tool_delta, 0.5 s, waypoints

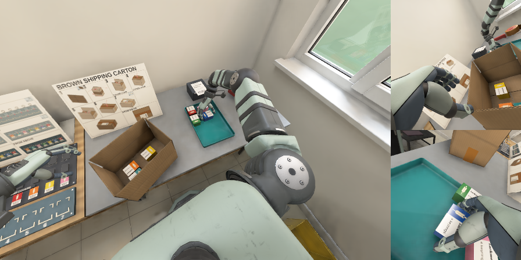R 78 633 493, 33 91 -25, -89 20 -42, 72, tips 13 -3 105, 18 81 106, 3 82 105, -10 82 102. L -375 392 121, 31 91 28, -16 34 -93, 48, tips 12 -9 105, 17 -69 105, 4 -69 105, -10 -71 102. Base. Head -32 58. Camera 662, 0 85 52, 100 0 0

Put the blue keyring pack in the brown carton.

R500499501501501500487t500505500i500494500m500491500r500491500 L500500500500500500501t500500500i500501500m500500500r500500500 B500500500
